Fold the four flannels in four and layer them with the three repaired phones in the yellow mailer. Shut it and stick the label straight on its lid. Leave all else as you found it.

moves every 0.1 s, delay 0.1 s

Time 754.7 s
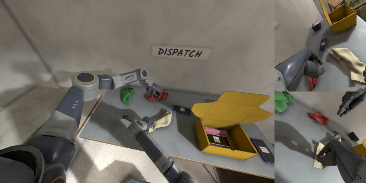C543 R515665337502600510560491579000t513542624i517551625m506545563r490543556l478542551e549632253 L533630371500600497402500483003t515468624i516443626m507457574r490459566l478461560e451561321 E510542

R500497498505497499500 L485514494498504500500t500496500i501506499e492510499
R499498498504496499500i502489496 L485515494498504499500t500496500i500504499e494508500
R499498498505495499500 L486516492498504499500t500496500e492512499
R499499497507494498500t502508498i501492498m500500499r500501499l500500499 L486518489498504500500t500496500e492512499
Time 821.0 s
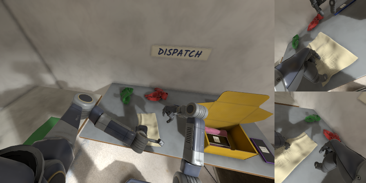C542 R548641339487599496469500595021t515522624i515572625m507543574r490541566l479539559e550632255 L512666318500600500486500401034t514487624i515419625m507456573r490460565l479461559e440585317 E510542

Lt501490499i500507499m500500497r500500497
Lm500500497r500500497l501499498
Li500503500m500500497l501499498
Lt500499501i499500501m500500497r500499497l500499498
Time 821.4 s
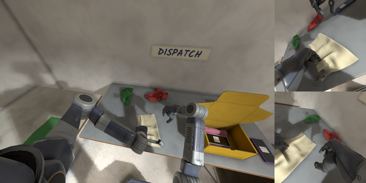C542 R548641339487599496469500595021t515522624i515572625m507543574r490541566l479539559e550632255 L512666318500600500486500401021t515477623i516426625m507456569r490460562l479461556e440585317 E510542

Lm500500499r499499499
Lm500500501r499499500l500500501
Lt500499501i500501500m500500502r500500502
L498501499t500497500i500502499m500500502l500500502
L498496499
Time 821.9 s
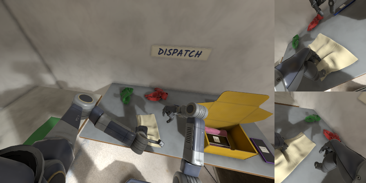C542 R548641339487599496469500595021t515522624i515572625m507543574r490541566l479539559e550632255 L512666318500600500486501401019t515476624i515427625m507456569r490459561l479460555e440585317 E510542

L498490500t500498500m500500501r500500501e499492502
L499484501500500500500t500505501i500499501m500500505r500500502l500500502
L499481501i500499501
L496482502500502499500t500505500r500500502
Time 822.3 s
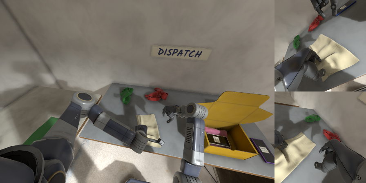C543 R548641339487599495469500595021t515522624i515572625m507543574r490541566l479539559e550632254 L511662318500600500486500401018t515476624i515428625m507457572r490459563l478460557e439582317 E510542

L493483505500503498500r500500502l500500502
L489485509499504497500e478483498
L486486511499504497500e475479497
L484487513499504497500r500501501l501501501
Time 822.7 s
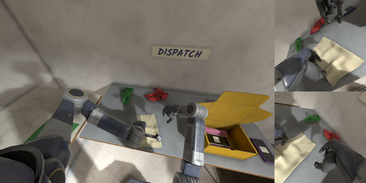C543 R548641339487599496469500595021t515522624i515572625m507543574r490541566l479539559e550632254 L509655321503600500482500402022t515479624i515427626m507456574r490459565l478460559e432577317 E510542

L484488514499504497500
L484489515500504497500
L486489516500504497500
L488490516499504497500
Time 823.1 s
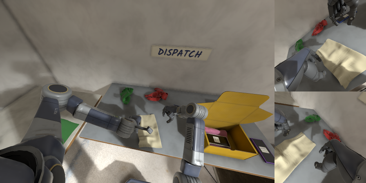C543 R549641339487599496469500595021t515522624i515572625m507543574r490541566l479539559e550632254 L501650328508600498475500403022t515479624i515427626m507456574r490460566l479461560e417567313 E510542

L491492515499504496500
L494494512499504496500e488485494
L496496508e494490497
L498498503499501499500
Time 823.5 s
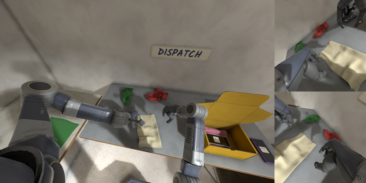C543 R549641339487599495469500595021t515522624i515572625m507543574r490541566l479539559e550632254 L498646334513599496469500405022t515479624i515427626m507456574r490460566l479461560e412561310 E510542

hold
hold
R497502497500500501500t500498500i500502500 L503501498t500502500i500499500
R494506496 L506502498
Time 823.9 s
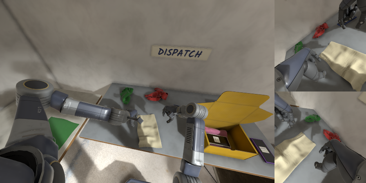C543 R548641339487599496469500595021t515522624i515572625m507543574r490541566l479539559e550632254 L497646335513599495469500405022t515479624i515427626m507456574r490460566l479461560e411561309 E510542

R491510495499499502500i500501500 L509504497
R488512494499499503500 L512506497500499500500i500499500
R487514493499499503500 L513508497500499499500
R487516494499499502500 L512509497
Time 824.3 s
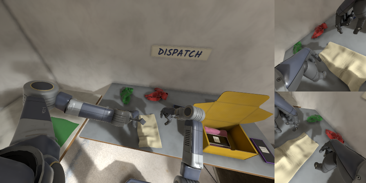C543 R544645337484599494468500595023t515520624i515574625m507543574r490541566l479539559e550633251 L501648334514599495469499405024t515481624i515426626m507456574r490460566l479461560e414564311 E510542

R488516495499499502500 L511510496e513512505
R489516495499499503500 L510512497500499500500e512511505
R490517496500499503500 L510513497e511513504
R490517497500499502500 L510514498e510514503
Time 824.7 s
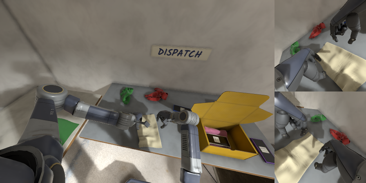C543 R539652335481598492467501594023t515520624i515574625m507543574r490541566l479539559e550634246 L506653333514599495470499404025t515481624i515426626m507456574r490460566l479461560e419570313 E510542

R490517498 L510516499e511516502
R491518498 L510518499500500499500e511517501
R494519498 L507519499e508515500
R497518499 L503518499e506513499
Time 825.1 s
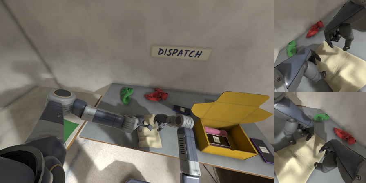C543 R534660334479597492466501594023t515520624i515574625m507543574r490541566l479539559e551635242 L510660333515599495471499404025t515481624i515426626m507456574r490460566l479461560e423577314 E510542

R499514499 L501514499
R500510499 L500510499
R500506499 L500505499
hold
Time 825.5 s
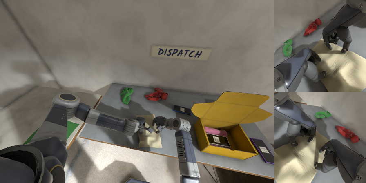C543 R534667334479597492466500594023t515520624i515573625m507543574r490541566l479539559e551635240 L511667333515599495471500404025t514481624i515426625m507456574r490460566l479461560e425581314 E510542

Ri500501500
Lt501500501
Rt500505500i500497500 Lt501496501i500504500
Ri500496500 Li500505500
Lt501495500i500505500
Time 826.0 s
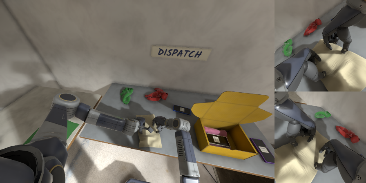C542 R534667335479597492466500594023t515520624i515573625m507543574r490541566l479539559e551635241 L511667334515599495471499404023t514480625i515427626m507456574r490460566l479461560e425581314 E510542

Rt500505500i500496500 Lt501493500i500506500
Rt500505500i500496500 Li500506500
Ri500496500 L499504500i500506500
Rt499505500i499495500 Lt500493499i500507499
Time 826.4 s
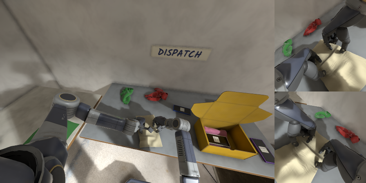C542 R534667335479597492466500594017t516524625i516569625m507543574r490541566l479539559e551635241 L511667334515599494470499404018t515477625i515432626m507456574r490460566l479461560e425581314 E510542

Rt499505500 Lt500497499i500507499
Rt500505500i500495500 Li500507499
Rt499506500i500494500
Rt500506500i501494500 Lt500499500i501505500
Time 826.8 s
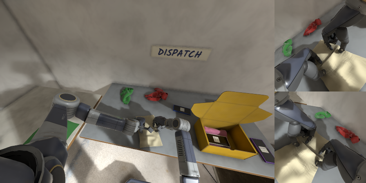C542 R533667335479597492466500594011t516528625i515566626m507543574r490541566l479539559e551635241 L511667334516599495470499404013t515475624i515437626m507456574r490460566l479461560e425581314 E510542

Rt499506500i500493500 Lt500499500i501505500
Rt500506499i501492499 Lt500499500i501506500
Rt499507499i500492499 Li500507500
Rt500507499i500498499 Lt500496500i500504499
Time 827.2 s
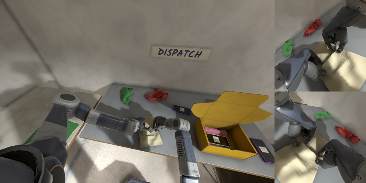C542 R533667335478597493466500594002t516534625i516559626m507543574r490541566l479539559e551635240 L511667334516599495470500404012t515476625i516441627m507456574r490460566l479461560e425581314 E510542

Lt500490499i501509497m500500499r500500499l500500499
Rt499506500 Lt500486497i502513495m500500497r500500497l500500497
Rt499505500 Ll501500497
Rt499506500 Lm500500497r500500497
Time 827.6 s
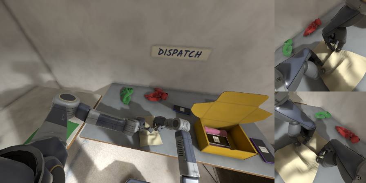C542 R533667335478597492466500594000t516538625i516560626m507543574r490541566l479539559e551636241 L511667334516599495471500404001t516469624i517449624m507456572r490460564l479461558e425581314 E510542

Rt499505498i500497499 Lm500500497r500500497l501500497
Rt500509497i501492498m500500499r500500499l500500499 Lt500494499m500500497
Rt500512495i502488496m500500497r500500497l501500497 Lm500500497r500500497
Lt500494499m500500497r500500497l500500498
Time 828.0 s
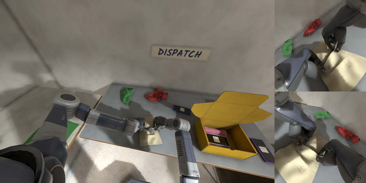C542 R533667335479597492466500594000t516541625i516560625m507543573r490541565l478539559e551635241 L511667334516599495471500404000t516467623i517450624m507456569r491460561l480461555e425581314 E510542

Rm500500497r500500497 Lt500494498i501506498m500500497l500500498
Rm500500497r500500497l501500498 Lm500500497r499499498
Rm500500497l500500498 Lt500494498m500500497r499499498l500499498
Rm500500497r500500497l500500498 Lm500499498
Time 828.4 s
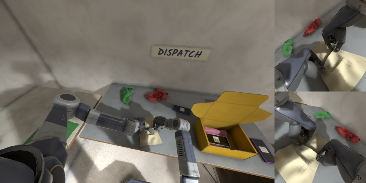C542 R533667335478597492466500594000t517542624i516559625m507543569r490540561l479539555e551635240 L511667333516599495471500404000t516467623i517451624m507456564r490460558l479460552e425581314 E510542

Rm500500497l500500498 Lm500499498r500499499
Rm500500497r500501497l500501498 Lr500498499l500499499
Rm500500497l500501498
Rm500500497r500501498l500501498
R502502498m500501498r500501498 L499502499r500499499l500499500
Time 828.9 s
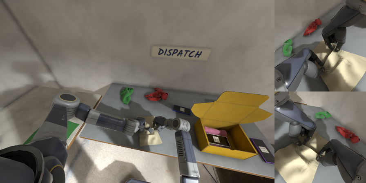C542 R533667335478597493466500594000t517542624i516559625m507544565r490541558l479540553e551635240 L511667333516599495471500404000t516467623i517451624m507455563r490458556l478459551e425581314 E510542

R502499498l500501499 L499499499
R502494498m500501499r500501499 L499494499500500501500
R501488499r499501499 L500487499501500501500
R500483500500499501500 L501482498501500501500
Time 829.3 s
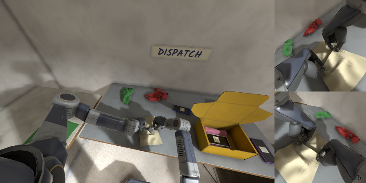C543 R534665334479597492466500594000t517543624i516559625m507545563r490542556l478541551e551635240 L511665333515599495471499404000t515466623i517451624m507455563r490457556l478458551e425580314 E510542

R500480499 L500480498e501484504
R501478499500499501500i501490497r500501500 L500479498
R501478499500499500500 L500479499500501501500
R500479499500499499500 L500479500500502501500
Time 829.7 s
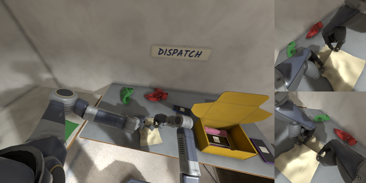C543 R534658334478597492464500593000t517543624i516559625m507545563r490543556l478541551e551635243 L511658333514599496471500404000t515466623i517451624m507455563r490457556l478458551e424575315 E510542

R500479499501499498500 L500479500500503500500
R501479498 L499479500500503500500e498480501
R501479498500499499500 L499480499500503500500e498478501
R501480497500500498500 L500480499500503500500e498481500
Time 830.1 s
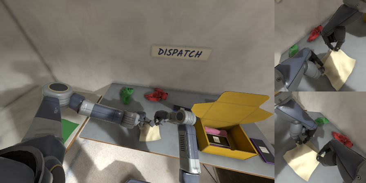C543 R534648334480598492463500593000t517543624i516559625m507545563r490543556l478541551e550634246 L511648333513599495467500406000t515466623i517451624m507455563r490457556l478458551e423567315 E510542

R501480495 L500480498500504501500
R501481492501501499500 L500481496501505501500
R502481491501501498500 L501482495501505501500
R502483490 L501484494500504501500
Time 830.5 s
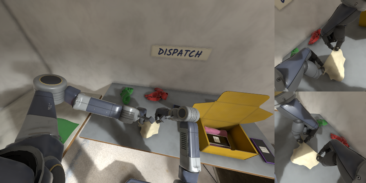C543 R534639332482598493464500593000t517543624i516559625m507545563r490543556l478541551e549633249 L511639332512599495461500408000t515466623i517451624m507455563r490457556l478458551e422559315 E510542

R502487491500500499500 L500487494500504501500
R501491493 L500491496
R501495496 L500495498500501500500
hold
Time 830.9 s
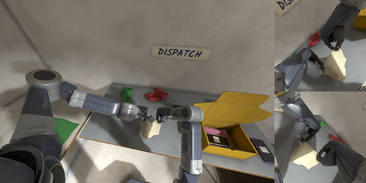C543 R534633329483598494464500593000t517543624i516559625m507545563r490543556l478541551e549633250 L512634331511599495457500410000t515466623i517451624m507455563r490457556l478458551e421554314 E510542

hold
hold
hold
hold
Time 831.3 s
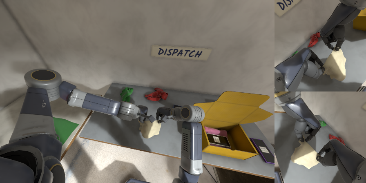C543 R534633328483598493464500593000t517543624i516559625m507545563r490543556l478541551e549633250 L512633331511599495456500410000t515466623i517451624m507455563r490457556l478458551e421554314 E510542

hold
hold
hold
hold
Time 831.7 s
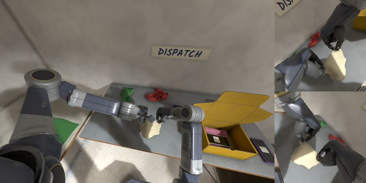C543 R534633328483598493464500593000t517543624i516559625m507545563r490543556l478541551e549633251 L512633331511599495456500410000t515466623i517451624m507455563r490457556l478458551e421554314 E510542

hold
hold
R503498493501501499500 L501499494500502501500e504495501
R505496486501502499500 L503497488500503501500
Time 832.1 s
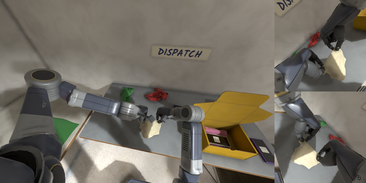C543 R535633328484598493464500593000t517543624i516559625m507545563r490543556l478541551e549633250 L512633330511599494456500410000t515466623i517451624m507455563r490457556l478458551e421553314 E510542

R506495479501503498500 L505495483501504501500
R507495476500503498500 L506495481501506501500
R507496474501503498500 L507496479501506501500t500493499
R507498474502503498500 L506497479501505500500e509499502
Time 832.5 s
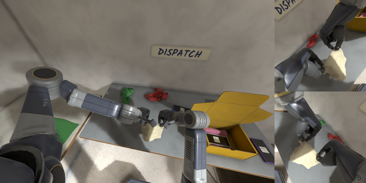C543 R536631321486599495467500595000t517543624i516559625m507545563r490543556l478541551e550634245 L514632324510599495450500413000t515466623i517451624m507455563r490457556l478458551e423552315 E510542

R506499474502502497500 L506498478502505500500
R506498474503502497500 L505498478503505500500i501507498
R505499477503502498500 L505499480503504500500t500493498
R504500482502502498500 L503500484503503500500
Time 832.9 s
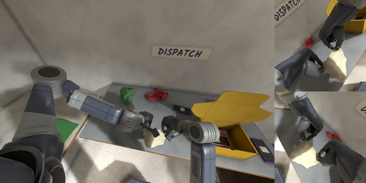C543 R539630310489599500471497596000t517543624i516559625m507545563r490543556l478541551e553636234 L517630316509600497444503417000t515465624i517450624m507455563r490457556l478458551e426552316 E510542

R503500489 L501501491i502509497
L500500497t501493498
R501501499500500500500
hold
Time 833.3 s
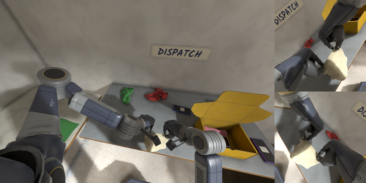C542 R540630306491600502473496596000t517543624i516559625m507545563r490543556l478541551e555636229 L518630312509600499441505419000t516465624i518450625m507455563r490457556l478458551e428554318 E510542

R501500499 Lt500492498
hold
hold
Li500509497 B499496500
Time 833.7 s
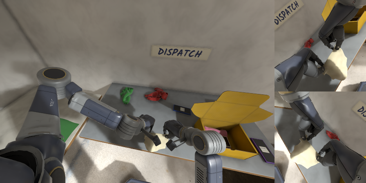C542 R540630306490600502472496596000t517543624i516559625m507545563r490543556l478541551e555636228 L518630312509600499441505419000t516465624i518450625m507455563r490457556l478458551e428554317 E510542

B498487500
L501500499500500500500t500492497i501510496 B497477501
Lt501490497i502511496 B496468501
Lt501489497 B495460500
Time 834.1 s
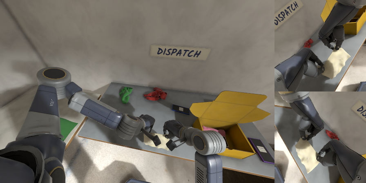C543 R541630305491600502472496596000t517543624i516559625m507545563r490543556l478541551e557636228 L518630311510600499441505419000t515465624i517451625m507455563r490457556l478458551e430554317 E510542

B493452500
B492446501
B492441501
B492437501
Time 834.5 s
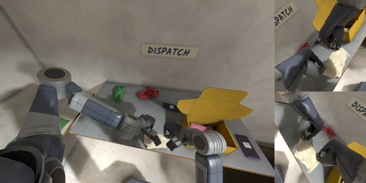C543 R541630305491600502472496596000t517543624i516559625m507545563r490543556l478541551e558636227 L518630312509600499441505419000t515465624i517451625m507455563r490457556l478458551e432554316 E510542

B491434501
B490433501
B491433501
B491435501
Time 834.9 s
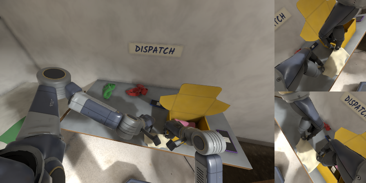C543 R540630305491600502472496596000t517543624i516559625m507545563r490543556l478541551e555636228 L518630312509600499441505419000t515465624i517451625m507455563r490457556l478458551e428554317 E510542

B491438501
B492443501
B493449501
B494455501
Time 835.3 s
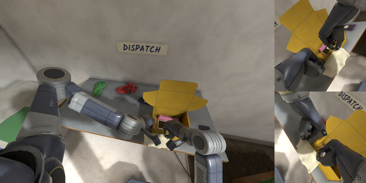C542 R540630306490600502472495596000t517543624i516559625m507545563r490543556l478541551e556636228 L517630312509600499441505419000t515465624i517451625m507455563r490457556l478458551e430554317 E510542

B495463501
B496472501
B497481500
B499490500
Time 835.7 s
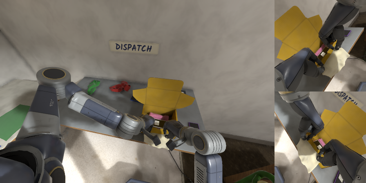C542 R540630306490599502472495596000t517543624i516559625m507545563r490543556l478541551e553636229 L517630312509600499441504419000t515465624i517451625m507455563r490457556l478458551e426554318 E510542

hold
L497501500
hold
hold
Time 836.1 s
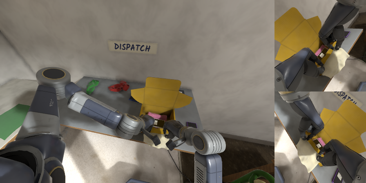C543 R540630306491600502472496596000t517543624i516559625m507545563r490543556l478541551e555636228 L518630312509600499441505419000t515465624i517451625m507455563r490457556l478458551e428554317 E510542

hold
R501500498
R500500499 L500500499
hold
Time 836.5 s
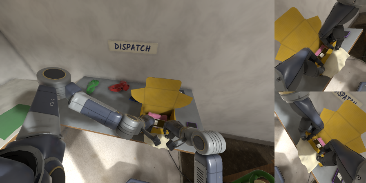C542 R540630305490600502472496596000t517543624i516559625m507545563r490543556l478541551e554636228 L518630312509600499441505419000t515465624i517451625m507455563r490457556l478458551e428554317 E510542

hold
hold
hold
hold
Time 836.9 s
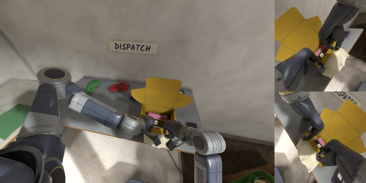C542 R540630306491600502472496596000t517543624i516559625m507545563r490543556l478541551e555636228 L518630312509600499441505419000t515465624i517451625m507455563r490457556l478458551e428554317 E510542

R501499502 L500499502
R502500505 L501500505
R503501508 L502500508501501500500
R503501510501499499500 L502501511
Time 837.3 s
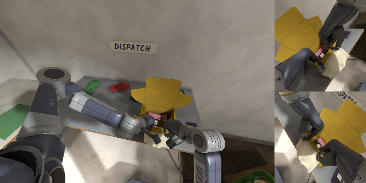C542 R541630307491600502472496596000t517543624i516559625m507545563r490543556l478541551e554636230 L518630313509600499441505419000t515465624i517451625m507455563r490457556l478458551e428554317 E510542

R503501512 L502502514501501501500
R504503514 L503502515501502501500
R505503516501500499500 L504503516e501496500
R505504517 L503504517501501500500e502497500
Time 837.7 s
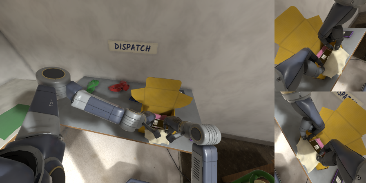C542 R542631313491600502471495596000t517543624i516559625m507545563r490543556l478541551e553636234 L520631320509600500439505421000t515465624i517451625m507455563r490457556l478458551e428553317 E510542

R505505517501499499500 L503504517501502500500
R504505516502499499500 L503505517501502501500
R504505515503500499500 L502506517502501501500
R504507515503500499500 L502506516504501500500
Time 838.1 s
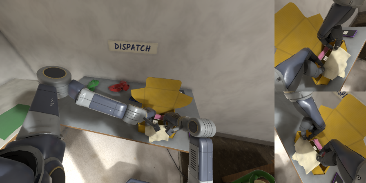C543 R544634321493600504470494595000t517543624i516559625m507545563r490543556l478541551e552636238 L521633327508600501438506422000t515465624i517451625m507455563r490457556l478458551e429553317 E510542

R504508515504499498500 L502507515504501500500
R504508515504499498500 L502509515504501500500e504506502
R504510515504500499500e500500500 L502510516505500500500e504509502
R504511515505500498500 L503511515505500500500e505511502
